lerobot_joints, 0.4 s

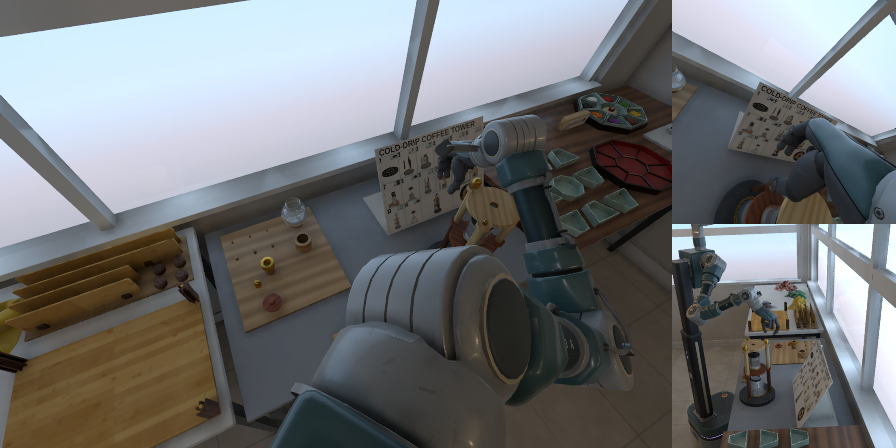R joints -45 24 83 112 50 -79 6, 94 -639 347, 0 0 -100, 55 -83 0, 37, tips 15 21 124, 24 73 126, 6 72 125, -10 40 66, -22 39 59. Torso joints 852. Base. Head -61 53. Camera 84 -71 846, 29 -53 -80, -88 -48 0
{"j1.pos": -45.3, "j2.pos": 24.1, "j3.pos": 83.1, "j4.pos": 112.1, "j5.pos": 50.3, "j6.pos": -78.6, "j7.pos": 6.3, "grip.pos": 38, "thumb_x.pos": 14.9, "thumb_y.pos": 20.9, "thumb_z.pos": 124.3, "index_x.pos": 24.1, "index_y.pos": 72.9, "index_z.pos": 125.9, "middle_x.pos": 6.2, "middle_y.pos": 72.5, "middle_z.pos": 125.5, "ring_x.pos": -10.2, "ring_y.pos": 40.0, "ring_z.pos": 65.8, "little_x.pos": -21.7, "little_y.pos": 39.4, "little_z.pos": 59.2, "t1.pos": 852.5, "forward.pos": 0.0, "left.pos": 0.0, "turn_left.pos": 0.0, "pan.pos": -61.3, "tilt.pos": 52.8}

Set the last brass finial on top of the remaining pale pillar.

{"j1.pos": -42.7, "j2.pos": 22.4, "j3.pos": 71.5, "j4.pos": 118.2, "j5.pos": 50.7, "j6.pos": -74.7, "j7.pos": 0.9, "grip.pos": 39, "thumb_x.pos": 14.9, "thumb_y.pos": 20.6, "thumb_z.pos": 124.3, "index_x.pos": 24.0, "index_y.pos": 72.9, "index_z.pos": 125.9, "middle_x.pos": 6.2, "middle_y.pos": 72.6, "middle_z.pos": 125.5, "ring_x.pos": -10.3, "ring_y.pos": 39.7, "ring_z.pos": 66.0, "little_x.pos": -20.9, "little_y.pos": 38.9, "little_z.pos": 59.3, "t1.pos": 852.5, "forward.pos": -0.1, "left.pos": 0.0, "turn_left.pos": 0.0, "pan.pos": -61.2, "tilt.pos": 52.8}
